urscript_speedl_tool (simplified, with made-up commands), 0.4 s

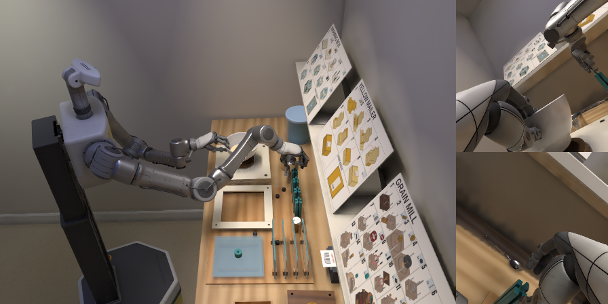R 218 1260 1441, 13 99 -1, 99 -13 -3, 44, tips 14 21 134, 26 81 135, 7 81 135, -11 43 71. L -89 1301 1637, 78 62 12, -60 79 -14, 0, tips 17 -43 133, 26 -61 135, 7 -59 135, -11 -47 60. Base. Camera 1432, -4 63 78, 100 6 0

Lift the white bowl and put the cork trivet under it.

right: speedl(in_tool([0.005, -0.001, -0.001, 0.00, 0.00, 0.00]), a=5)
right: rq_move(147)
right: set_thumb([0.000, 0.000, 0.000])
right: set_index([0.000, 0.000, 0.000])
right: set_middle([0.000, 0.000, 0.000])
right: set_ring([0.000, 0.000, 0.000])
left: speedl(in_tool([-0.004, 0.002, 0.000, 0.00, 0.00, 0.00]), a=5)
left: rq_move(255)
left: set_thumb([0.000, -0.001, 0.000])
left: set_index([0.000, 0.000, 0.000])
left: set_middle([0.000, 0.000, 0.000])
left: set_ring([0.000, 0.000, 0.000])
set_base([0.000, 0.000, 0.000])
